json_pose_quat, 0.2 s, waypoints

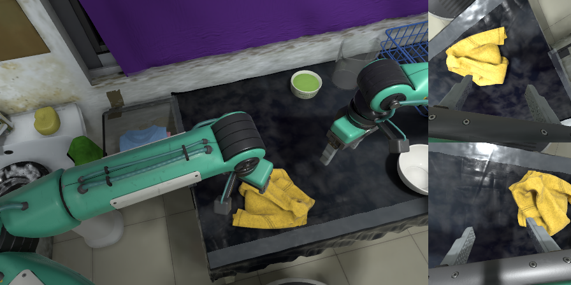R 465 -130 937, -4 8 -100, -28 95 9, 80. L 452 111 957, 12 -12 -98, 72 70 0, 83. Base. Camera 205 209 1536, 52 -9 -85, -25 -97 -6
{"right": {"position": [0.465, -0.130, 0.937], "rotation": [0.016, 0.144, -0.988, -0.045], "gripper": 0.080}, "left": {"position": [0.452, 0.111, 0.957], "rotation": [0.081, 0.389, 0.917, -0.032], "gripper": 0.083}, "base": [0.000, 0.000, 0.000]}

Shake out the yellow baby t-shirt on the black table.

{"right": {"position": [0.465, -0.120, 0.922], "rotation": [0.022, 0.170, -0.984, -0.053], "gripper": 0.077}, "left": {"position": [0.440, 0.106, 0.937], "rotation": [0.095, 0.459, 0.882, -0.039], "gripper": 0.080}}
